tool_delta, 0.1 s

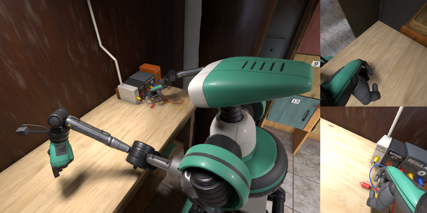R -81 647 903, -14 95 -29, -88 1 47, 15, tips 17 26 106, 17 68 108, 6 44 74, -10 40 66, -21 39 59. L -463 555 373, -59 79 16, -42 -47 78, 15, tips 17 -26 107, 17 -68 108, 6 -43 74, -10 -40 66, -21 -39 60. Base. Camera 678, -4 61 79, 100 6 0

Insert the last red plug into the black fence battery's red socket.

R505501502500500500497t500503500i500497500m500501499r500501500l501500499 L500500500500500500501t500500500m500500500r500500499l500500500 B500500500
